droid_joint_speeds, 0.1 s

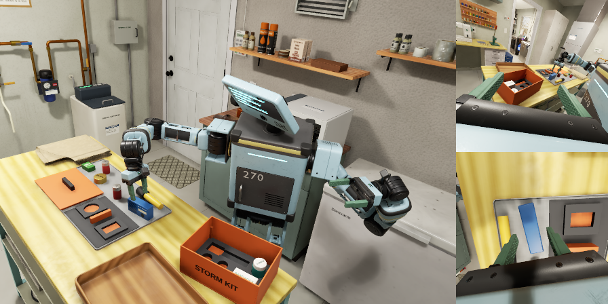R joints 99 94 -80 110 -79 91 -56, 336 -494 1086, 6 16 -98, 96 -29 1, 58. L joints 26 51 31 128 -59 71 -18, 339 287 1304, 41 -91 -8, -91 -42 4, 110. Torso joints 504. Base. Camera 1329 104 1890, -87 -20 -45, -27 96 9

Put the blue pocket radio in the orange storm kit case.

[0.00, 0.02, -0.01, 0.01, 0.00, -0.01, -0.01, 0.47, 0.00, 0.00, 0.00, 0.00, 0.00, 0.00, 0.00, 0.00, 0.000, 0.000, 0.000, 0.00]
